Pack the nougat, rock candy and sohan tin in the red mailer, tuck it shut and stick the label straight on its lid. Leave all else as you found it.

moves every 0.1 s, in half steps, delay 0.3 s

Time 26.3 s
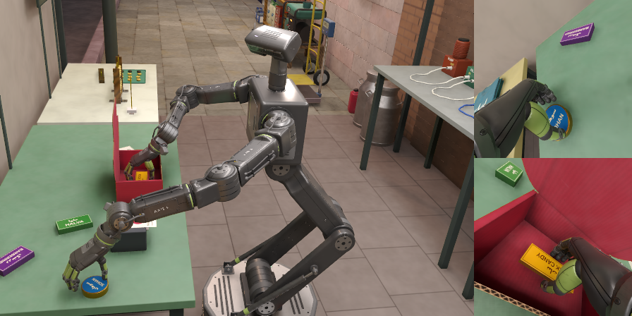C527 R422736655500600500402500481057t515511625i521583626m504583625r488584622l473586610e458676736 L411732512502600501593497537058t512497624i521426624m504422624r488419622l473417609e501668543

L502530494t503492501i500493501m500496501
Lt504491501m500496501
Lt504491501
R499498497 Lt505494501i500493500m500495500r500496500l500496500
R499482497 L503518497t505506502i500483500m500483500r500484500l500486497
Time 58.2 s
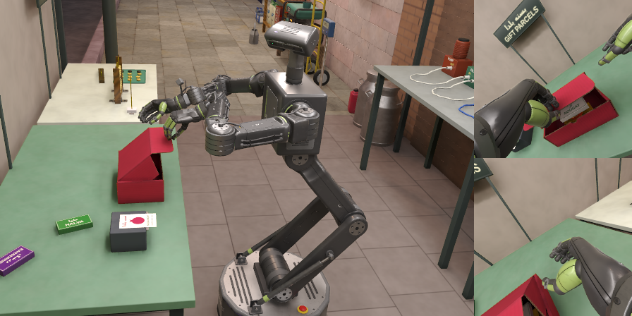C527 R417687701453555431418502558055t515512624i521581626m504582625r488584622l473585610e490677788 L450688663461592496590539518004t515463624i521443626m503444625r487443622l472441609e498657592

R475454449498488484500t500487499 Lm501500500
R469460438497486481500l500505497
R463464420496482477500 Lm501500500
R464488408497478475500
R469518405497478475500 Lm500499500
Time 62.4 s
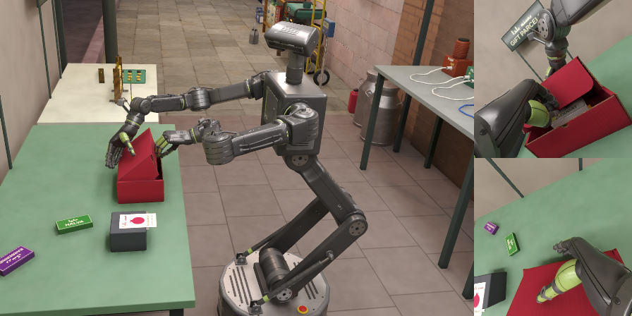C527 R407708647524556421412547507096t517490624i521604625m504605626r488605621l471604603e471679738 L440708661453588494586547518002t515463625i521444626m504447624r487443622l472441609e498666593

R516512530493484523500t495498499l496501499 L511510500m499496502
R512518522495484524500t492498499 L515498500m500496502
R512522513494482526500t487496499 L530488501m500495502
R512526507493478527500t486495498 L539484484500500506500t500503500i500497500m500491501r500497500l500497500
R513526499492478529500t485497498 L543490448496500516500m500495500e528496453
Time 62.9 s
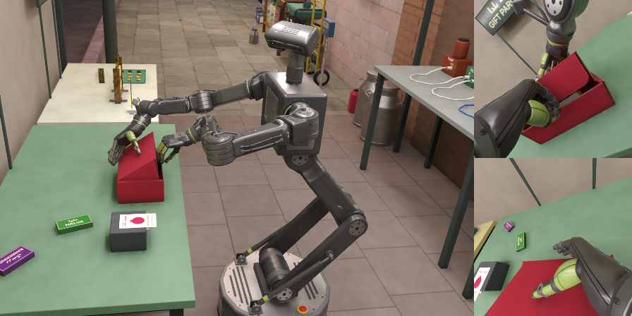C527 R410709652523556420404527491096t526492624i521604625m504605626r488605621l471602604e474686749 L444712662464593496591536519003t515463625i521444626m504445625r487443622l472441609e498666593

R513524495492480529500t486498498l497502498 L538500416494500521500t500506500i500494500m500496499r500494500l500494500e547496428
R512522492492482525500t487500499l498502498 L532506401494500526500t500505500e562502417
R509520493495486517500t490500499l498502498 L525510396495500528500t500506500i500494500m500497499r500494500l500495500e573504415
R506520496497492512500t492501499l499502498 L521510396494500530500e583506417
R504516500497496507500t494501500l499502498 L519508400493500527500t500504500i500496500m500497500r500497500l500497500e587508430
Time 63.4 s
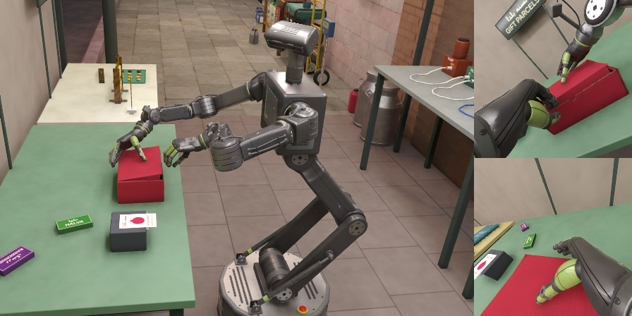C527 R412713652524556420404501472096t513488623i521604625m504605626r488605621l470602603e478693751 L453711645450586493585550517015t515468625i521439626m504437626r487438622l472435609e508666579

Rl499503497 L516510407493500527500i500498500e582506443
R504512502t495503500l499503497 L512508418494500526500
Rt495503500l499503497 L506506431495500522500
Rl499503497 L507506429494500519500
Rt496504501l499503497 L507508414494500521500
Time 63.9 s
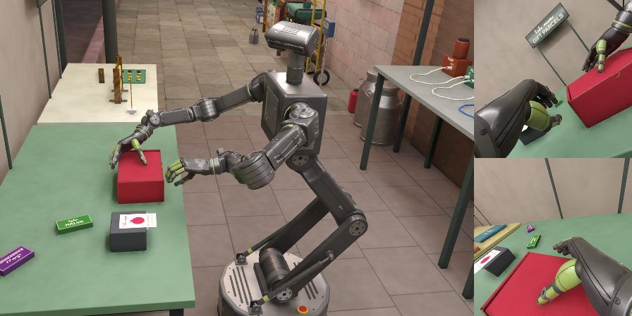C527 R412715651523556420405495469096t513487623i521604625m504605626r488605621l471603603e479695750 L457713618429570488568572514024t515473624i521434626m504434625r487434622l472432609e530667561

Rl498503497 L510510401495500522500
Rt495505501l498502497 L510508396495500522500
Rt496505501 L510508396496500520500
Rl498501498 L511510399497500518500
Rl499503498 L509508413497500514500
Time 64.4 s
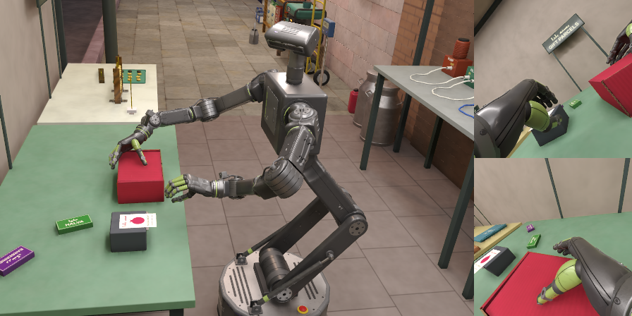C527 R412715651524556421405495468096t513488623i521604625m504605626r488605621l472606601e479695750 L458715594417554485553584510024t515473625i521434626m504434625r487434622l472431609e550667553

Rt496505501l501498503 L507506436498500510500
Rt497505501 L502502462498500506500
L502498486498498504500
Rt497506501l501496503 L501496498
L501496503500500500500
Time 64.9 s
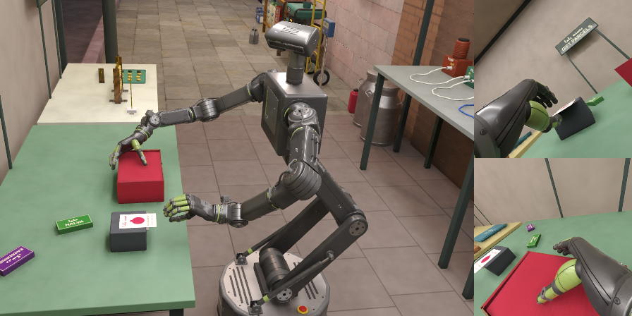C527 R412715651524556421405496468096t514488623i521604625m504605626r488605621l471607601e479695750 L460717573411543484542590507024t515473625i521434626m504434625r487434622l472431609e559667551

hold
Rl500497502
R504496500t497505501l499498501 L495500502
R503478499 L482506501
R503462499t499502501 L468510498
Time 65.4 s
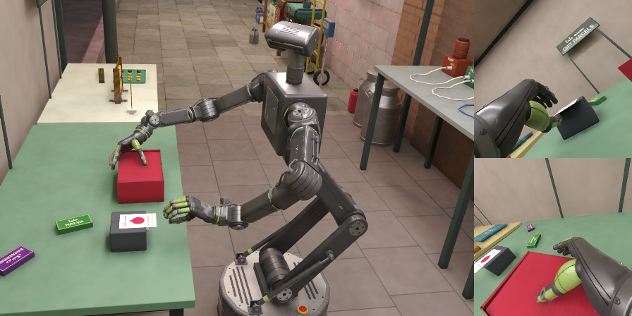C527 R412715651524556421405495468096t515490623i521604625m504605626r488605621l473603603e479695750 L460716572411543484542591508024t515473625i521434626m504434625r487434622l472431609e559667551

R501452503t502497500l499502499 L458510496
R502460505t503496499l499504498 L458506496t500494500i500506500m500505500r500505500l500505500
L465500496
R502494501l500503498 L477498497t500494500i500506500m500505500r500505500l500505500
Lt500495500i500506500m500505500r500505500l500506500
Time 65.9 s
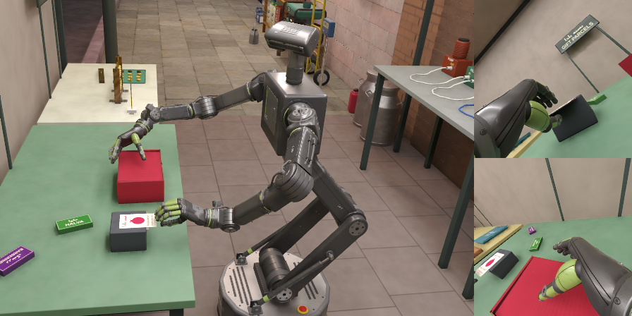C527 R412707651523556420405495468096t513491624i521604625m504605626r488605621l472600605e478692752 L451719571411542484542591508023t515472625i521435626m504434625r487434622l472432609e552669553

L499496502t500495500i500506500m500505500r500505500l500506500
Lt500495500i500506500m500505500r500505500l500506500
Lt500495500i500507500m500505500r500506500l500506500
Lt500495500m500505500r500505500l500505500
Lt500498500i500502499m500505500r500505500
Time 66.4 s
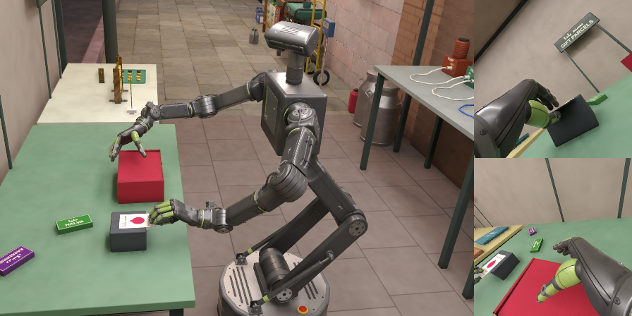C527 R412706651523556420405495468096t515490623i521604625m504605626r488605621l473600605e478692751 L448719570411543484542591508005t515463625i521444626m504443625r487443622l472442609e550670554

Lt501494498i499505498m500501499r500506500l501505500
Lt501488495i499507497m500501498
R501498503 Lt502483493i499507497m501501498
Lm501502499r501503499
R500496506505496504500t500504502i500497501r500496500l499501500 L504494502i500506497r501504498
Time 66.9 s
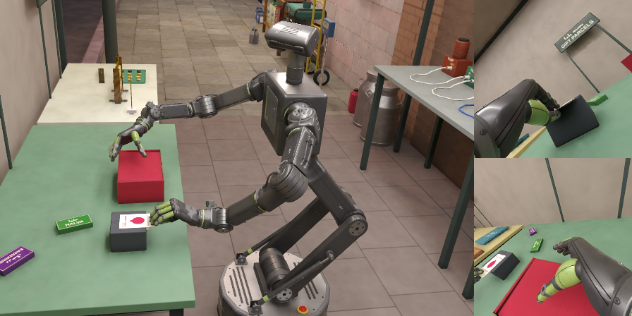C527 R412706651523556420405495468096t515490623i521604625m504605626r488605621l473600605e478692751 L448719570411542484541591508000t515463625i521448626m504447625r487450622l472449610e550670554

R497492514513490510500t500509503i500494502m500499500 L507484503t502486495i500507497
R494486521521486513500t500506501i500493501m500496500r500494500l499498501 L513474505i500506497
R495484524524482516500i500496500r500495500 L521464506i499506497
R497484523524482516500t500503499i500495499m500495500r500497500l500498501 L524458505
R495486522524482516500t500501500i500501500m500499500r500497500l500498501 L526458506i500503498m500503498
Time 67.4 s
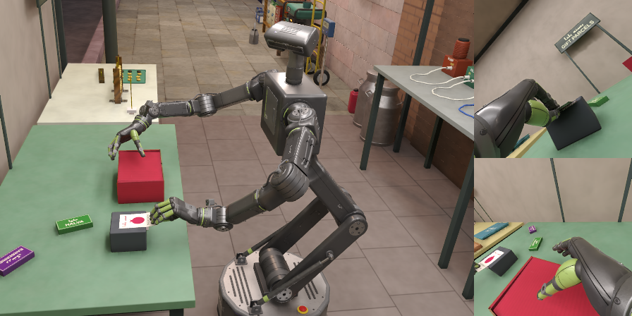C527 R411706653525564427408493462089t515497626i521599626m504603626r488601621l472600605e476689751 L448716571411543484542591508000t515460624i521451625m505447625r487452622l473450610e552668553

R494488521524482516500t500502500i500498500m500496500r500494500l500499500e486462497 L524452505
R494488521524484516500t500503500i500496500m500489500l500493503 L524446505
R495486522524484516500t500509500i500491500r499494500l500493503 L518436509
R495488522524482516500t500509500i500491500m500488500r499494500l500491503 L511422515
R496488520524482516500t500509500i500490500m500489500r500494500l501492501 L498430538499500502500
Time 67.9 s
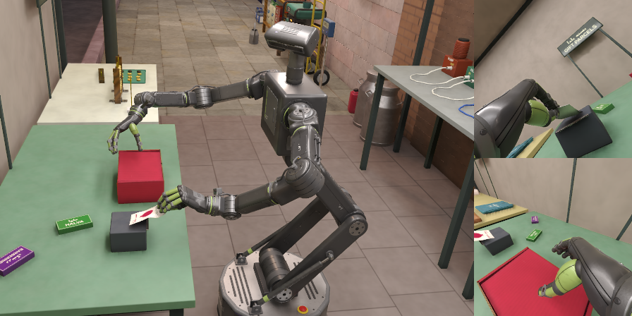C527 R409703660524582448417489445081t515500625i521594626m504596626r488593621l472596606e472679751 L455704572411543484542590508000t514460624i521451625m505447624r488454621l473450610e563663551

R496488520524484516500t500508500i500492500m500495500r500494500 L479458572e454494501
R496488520523484518500t500508500i500491500m500495500r500489500l500496500 L465482596e415506506
R494490521524482516500t500507500i500496500m500495500r500495500l500495500 L462492603e401518516
R495490522526482517500t500509500i500494500r500489500l500495500 L466500605500498500500e395524524
R498488521524484516500t500502499i500494499m500494499r500495500l500495500 L467498603e392518532
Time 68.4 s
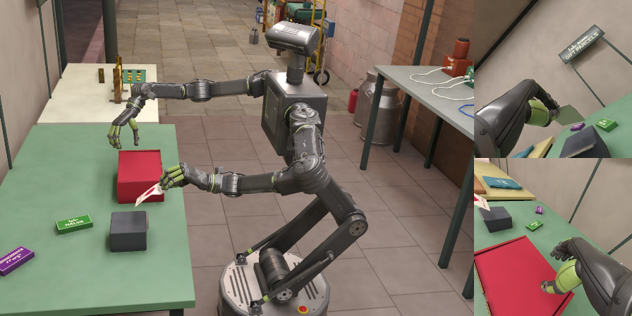C527 R407701666515595474431492428052t515514625i521579626m504582626r487581621l473584609e470672749 L451691588411542484542591508000t514460624i521451625m505447624r488454621l473450610e558661551

R498488521524484516500t500505499i500493499m500494499r500490500l500490500 L467498603e391522544
R498488521522484515500t500504500i500493500m500495500r500495500l499495500 L465498602e397524551
R498492516517486511500t500503500m500496500r500496500l500496500 L465500602499500502500t503487496i499502499m500504498e402528561
Rt500503500i500497500m500496500r500498500l500497500 L465500602e407526568
Rm500499500l500497500 L465498602e413522575
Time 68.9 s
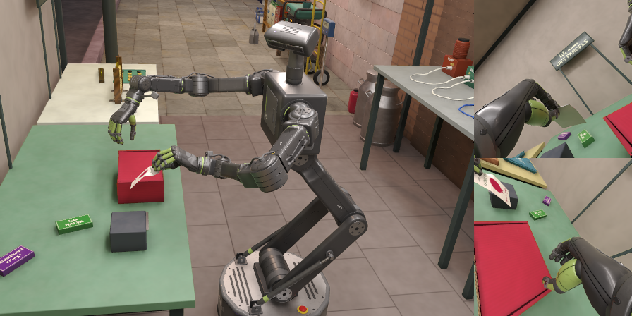C527 R406699672504600496442499418037t515521624i521571625m504573625r487571621l473573609e468665748 L442691613411543483542590508000t514460624i521451625m505447624r488454621l473450610e530667561

R504498502t500507499i500496499m500498500 L467500603500498500500e420522580
Rt500502500i500499500m500500501 L467498601e428522585
Rt500507499i500496500m500498500 L468498599e439520585
Rt500501500i500501500m500499500 L472498586e452512575
Rt500499500i500502500m500498499 L480500565
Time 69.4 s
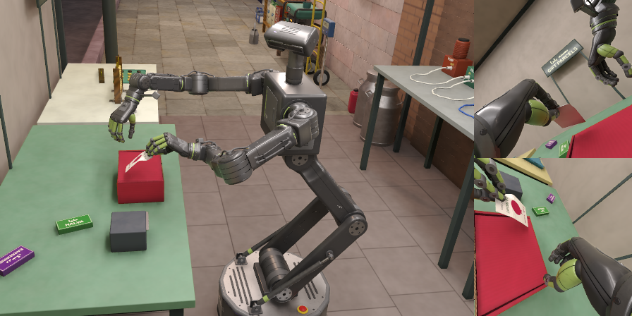C527 R405699673502600499445501416027t515527624i521566625m504570625r487569621l473571609e468664747 L432692641411542482542591509000t514460624i520450625m505447624r488454621l473450610e507673582

Rm500499500 L489498539
L497498514
hold
hold
Lt504487495m500505497
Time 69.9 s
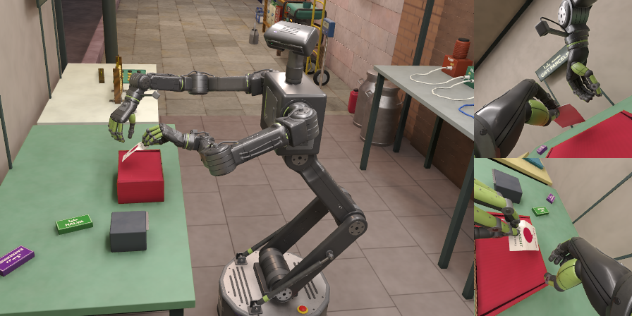C527 R405699673502600499445500416027t515526624i521568625m504568625r487569621l473571609e468664747 L426692657411543482542590509000t514460624i520450625m505447624r488454621l473450610e499676595

hold
hold
hold
hold
R504498500 L502510501512500503500
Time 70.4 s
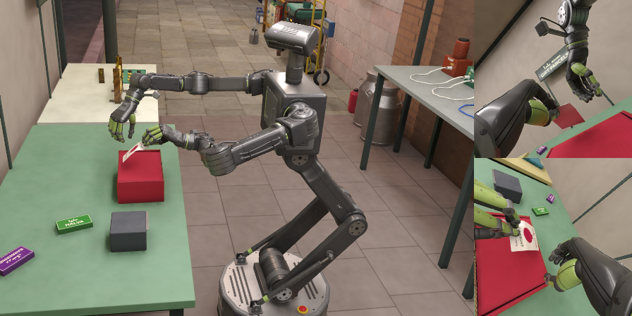C527 R405699673502600499445500417027t515526624i521568625m504568625r487569621l473571609e468664747 L426692656411543482542590509000t515460624i520450625m504447624r488454621l473450610e499676595

L504524502521500506500
R503498499 L508534501521500506500
R503498497 L512534503514500503500
R510502485 L518532503e504518506
R518508466 L522530505502500501500e504516506
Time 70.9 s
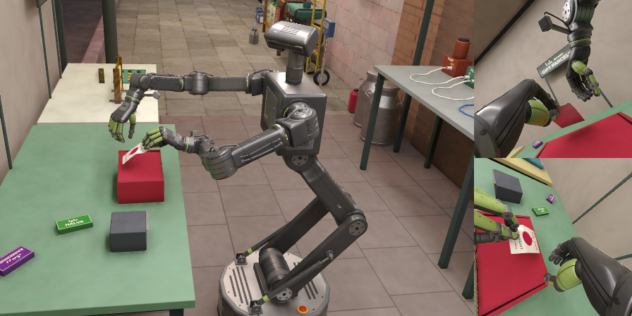C527 R405699673502600499445500417027t515526624i521568625m504568625r487569621l473571609e468665748 L427698657410542487539590520000t515460624i520450625m504447624r488454621l473450610e501681596

R528516447 L520530504e506520507
R536522433 L516530502e506518507
R538526429501500503500 L513528501e505516504
R534528432 L511526500e505514504
R526538452 L508514501
